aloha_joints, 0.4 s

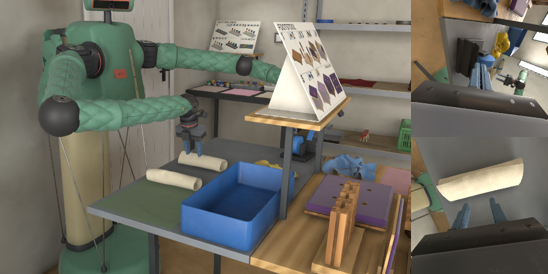R joints 75 52 -90 129 78 -72 -11, 573 -110 873, 1 26 -97, 100 -3 0, 45. L joints 83 46 -96 61 -34 77 -7, 936 348 915, -12 -80 -59, -9 -58 81, 2. Torso joints 660. Base. Camera 1311 -1422 1385, -44 85 -28, 88 47 2
[1.440, 0.803, -1.674, 1.063, -0.585, 1.342, -0.118, 0.01, 1.315, 0.902, -1.573, 2.260, 1.353, -1.258, -0.184, 0.41, 0.660, 0.000, 0.000, 0.000]

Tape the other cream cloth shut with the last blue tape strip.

[1.468, 0.807, -1.698, 1.089, -0.631, 1.324, -0.089, 0.00, 1.314, 0.902, -1.573, 2.261, 1.352, -1.257, -0.183, 0.41, 0.661, 0.000, 0.000, 0.000]
